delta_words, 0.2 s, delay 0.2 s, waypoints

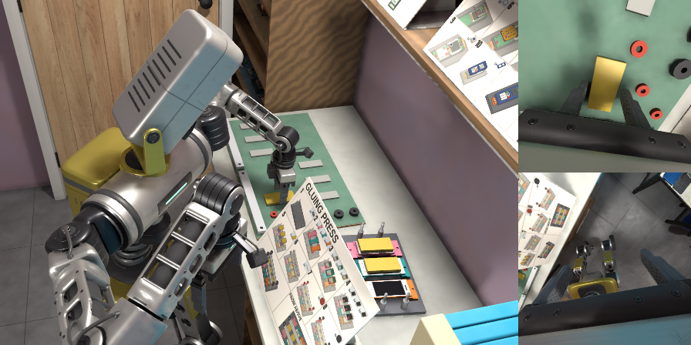R -30 792 606, 0 100 0, -48 0 -88, 110. L 126 1173 1242, 0 100 0, 24 0 -97, 54. Base. Camera 1211, 3 66 75, 100 -5 0

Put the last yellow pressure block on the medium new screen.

R right 1 L down 15 tipaway 0 B500500500
